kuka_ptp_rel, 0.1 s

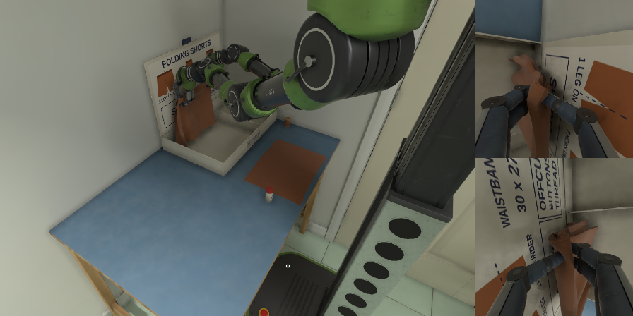R joints 14 26 78 23 -37 157, 780 -351 242, 49 0 -87, -87 0 -49, 1, tips 0 6 139, 12 24 146, -12 24 146. L joints -35 47 40 -60 -39 -113, 779 -152 241, 49 0 -87, 87 0 49, 2, tips 0 -9 140, 12 -28 145, -12 -28 145. Torso joints 718. Base. Camera 17 638 822, 38 -66 -65, -85 -52 2

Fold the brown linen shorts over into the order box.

R: PTP_REL {A1 0.14, A2 -0.51, A3 0.30, A4 0.33, A5 0.15, A6 -0.37}
R: GRIP(0.0)
L: PTP_REL {A1 -0.06, A2 -0.39, A3 0.47, A4 0.49, A5 -0.19, A6 -0.37}
L: GRIP(0.0)
